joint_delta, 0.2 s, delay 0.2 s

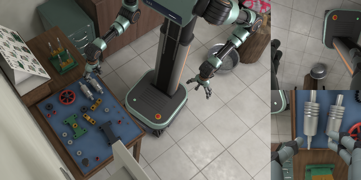R joints -2 -3 94 -5 -84 5, 438 -228 912, 14 -4 -99, 99 -8 14, 46, tips 0 -32 146, 12 31 147, -12 31 147. L joints -57 21 118 13 -60 101, 92 311 874, 0 0 -100, 0 -100 0, 126, tips 0 75 145, 12 -74 147, -12 -74 147. Torso joints 932. Base. Camera 996 494 2446, -37 -27 -89, -62 79 2

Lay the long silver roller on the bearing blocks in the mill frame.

R520471410475556604501t500500500i500499500m500500500 L500500500501501500500 B500500500
